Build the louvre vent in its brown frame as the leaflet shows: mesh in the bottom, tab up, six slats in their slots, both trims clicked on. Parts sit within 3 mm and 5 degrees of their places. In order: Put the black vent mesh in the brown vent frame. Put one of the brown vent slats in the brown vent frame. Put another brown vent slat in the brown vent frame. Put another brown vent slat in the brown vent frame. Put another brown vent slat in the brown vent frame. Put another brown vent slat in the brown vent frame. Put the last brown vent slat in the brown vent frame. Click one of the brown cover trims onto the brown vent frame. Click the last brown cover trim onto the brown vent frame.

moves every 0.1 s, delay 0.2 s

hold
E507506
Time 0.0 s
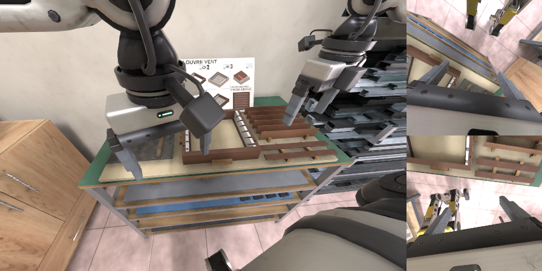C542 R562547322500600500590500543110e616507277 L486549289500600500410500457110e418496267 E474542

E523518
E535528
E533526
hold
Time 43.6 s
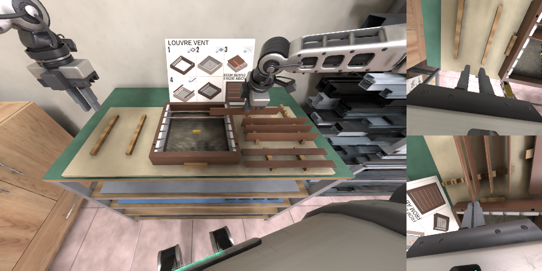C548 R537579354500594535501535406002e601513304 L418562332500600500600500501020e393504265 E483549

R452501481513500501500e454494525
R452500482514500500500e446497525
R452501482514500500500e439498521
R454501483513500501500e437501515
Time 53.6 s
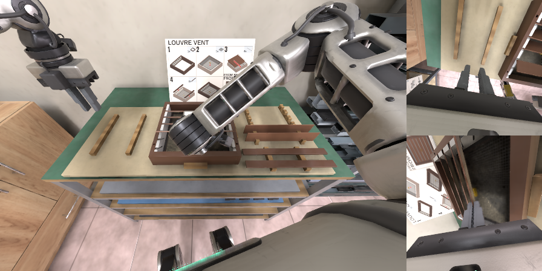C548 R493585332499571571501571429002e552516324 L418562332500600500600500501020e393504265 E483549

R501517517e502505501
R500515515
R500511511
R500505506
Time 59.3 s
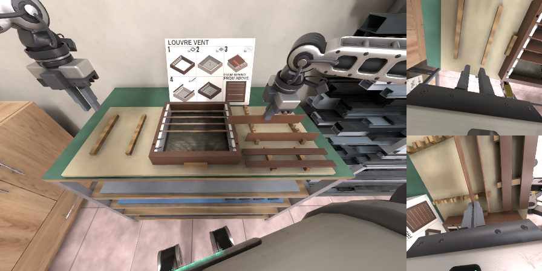C548 R553578342501598520501520402002e613519293 L418562332500600500600500501020e393504265 E483549

R449501486513500501500
R450501484513500500500
R451501483513500500500e444488535
R451501481514500501500e436490532
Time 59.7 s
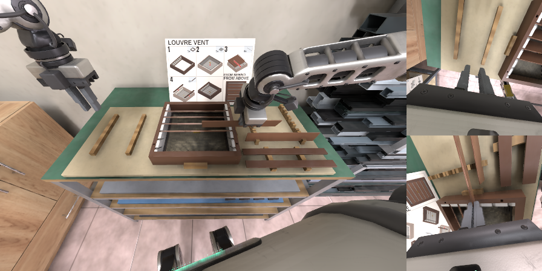C548 R529579336500592539501539408002e600514306 L418562332500600500600500501020e393504265 E483549

R453501478514500501500
R455500474514500501500
R459501473513500501500
R469505481510500500500
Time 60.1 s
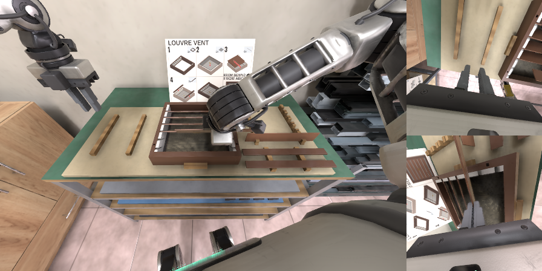C548 R508580328499582558501558418002e571510320 L418562332500600500600500501020e393504265 E483549

R480509492507500500500
R491509500
R498506503501500500500
R500503504
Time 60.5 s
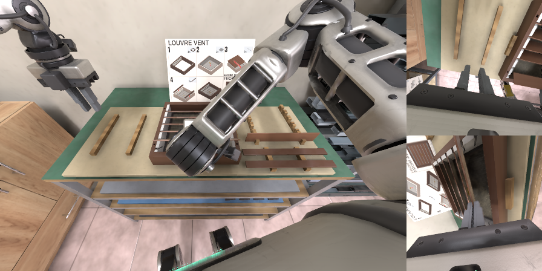C548 R494582320499571570501570429002e545514323 L418562332500600500600500501020e393504265 E483549

R500502503
hold
hold
hold
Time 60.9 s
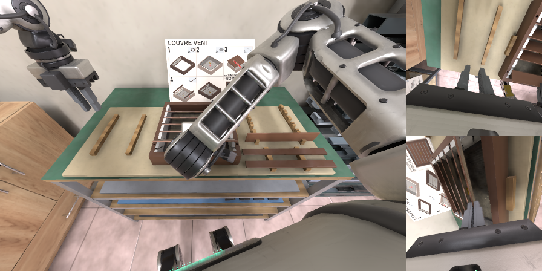C548 R493584321499571571501571429002e544515324 L418562332500600500600500501020e393504265 E483549

R500503503
R499506506
R499509508
R500511511
R500515515
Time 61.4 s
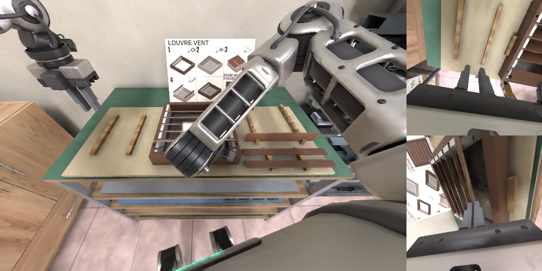C548 R493586322499571571501571429002e545516324 L418562332500600500600500501020e393504265 E483549

R500517517e504505501
R500515515
R500511511
R500506506
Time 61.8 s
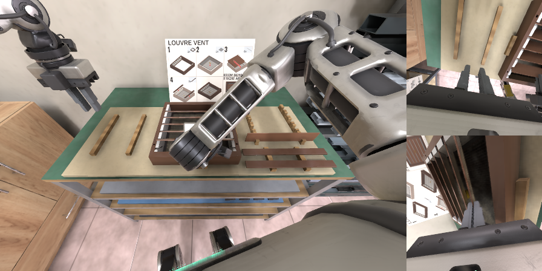C548 R493592329499571571501571429002e546519324 L418562332500600500600500501020e393504265 E483549

hold
hold
hold
R500502501499500500510
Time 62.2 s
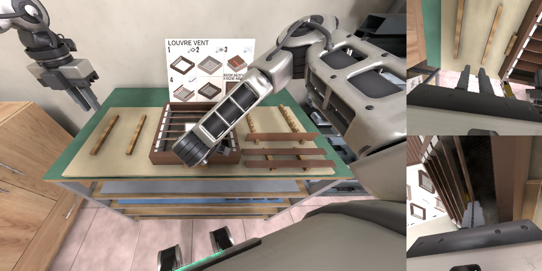C548 R493594332499570571501571430002e547520325 L418562332500600500600500501020e393504265 E483549

hold
hold
hold
R500496496
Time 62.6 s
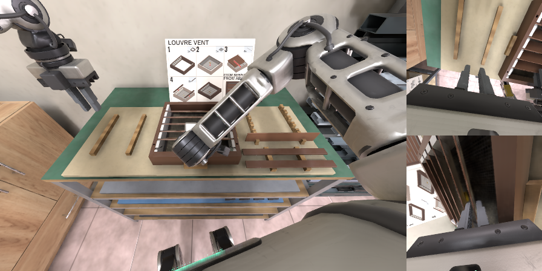C548 R493595332499571570501570429012e547520324 L418562332500600500600500501020e393504264 E483549

R500490490
R504482484499500500510
R510475480497500500500
R522478488493500500500
